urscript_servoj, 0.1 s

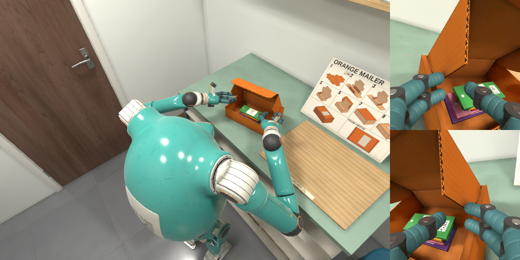R joints 20 34 -21 131 -161 54 -49, 489 -106 114, 82 46 -33, 37 -88 -30, 23, tips 0 -20 145, 12 20 147, -12 20 147. L joints 25 48 -29 131 -161 46 -36, 491 113 113, 80 -50 -33, -42 -86 30, 23, tips 0 20 145, 12 -22 147, -12 -19 146. Torso joints 481. Base. Camera -281 -439 979, 43 50 -75, 65 -75 -12
servoj([0.3527, 0.5934, -0.3677, 2.2945, -2.8160, 0.9468, -0.8624]) # right
rq_move(209) # right
set_thumb([0.000, -0.020, 0.145]) # right
set_index([0.012, 0.020, 0.147]) # right
set_middle([-0.012, 0.020, 0.147]) # right
servoj([0.4435, 0.8407, -0.5056, 2.2777, -2.8186, 0.8022, -0.6298]) # left
rq_move(208) # left
set_thumb([0.000, 0.020, 0.145]) # left
set_index([0.012, -0.022, 0.147]) # left
set_middle([-0.012, -0.019, 0.146]) # left
set_torso([0.481])
set_base([0.000, 0.000, 0.0000])

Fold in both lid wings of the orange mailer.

servoj([0.3133, 0.7403, -0.3339, 2.3126, -2.6018, 0.7908, -0.9130]) # right
rq_move(210) # right
set_index([0.012, 0.020, 0.146]) # right
servoj([0.3934, 0.9590, -0.4641, 2.2857, -2.6161, 0.6248, -0.7337]) # left
rq_move(212) # left
set_thumb([0.000, 0.021, 0.145]) # left
set_index([0.012, -0.018, 0.147]) # left
